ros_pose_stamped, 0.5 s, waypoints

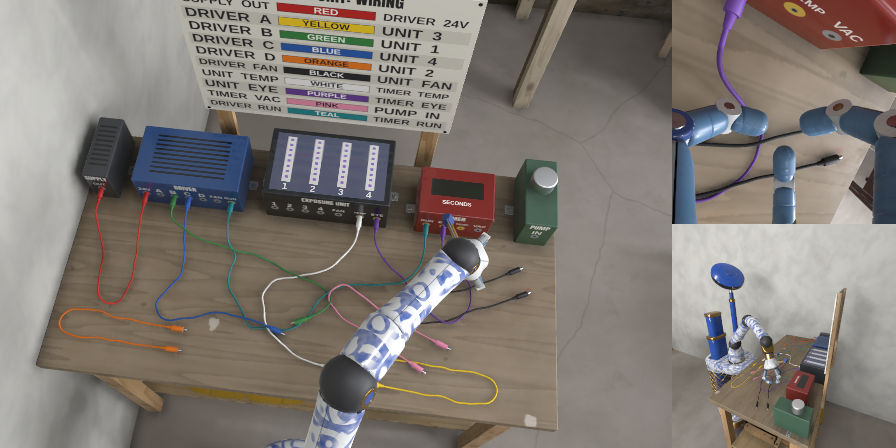R 632 -288 73, 36 -23 -90, -9 -97 21, 27, tips 0 -22 132, 18 11 133, -19 11 133. Base. Camera 46 -51 1478, 41 4 -91, 12 -99 0
pose: {position: {x: 0.6319, y: -0.2884, z: 0.0730}, orientation: {x: 0.975, y: -0.024, z: 0.188, w: 0.114}}
gripper: {position: 0.0271}
thumb: {thumb_x: 0.0000, thumb_y: -0.0217, thumb_z: 0.1324}
index: {index_x: 0.0184, index_y: 0.0109, index_z: 0.1325}
middle: {middle_x: -0.0186, middle_y: 0.0110, middle_z: 0.1326}
base: {forward: 0.0000, left: 0.0000, turn_left: 0.000}

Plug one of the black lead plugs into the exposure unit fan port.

pose: {position: {x: 0.6294, y: -0.3740, z: 0.0395}, orientation: {x: 0.923, y: -0.251, z: 0.205, w: 0.207}}
gripper: {position: 0.0270}
thumb: {thumb_x: 0.0000, thumb_y: -0.0213, thumb_z: 0.1324}
index: {index_x: 0.0180, index_y: 0.0105, index_z: 0.1325}
middle: {middle_x: -0.0180, middle_y: 0.0107, middle_z: 0.1326}
base: {forward: 0.0002, left: 0.0000, turn_left: 0.000}
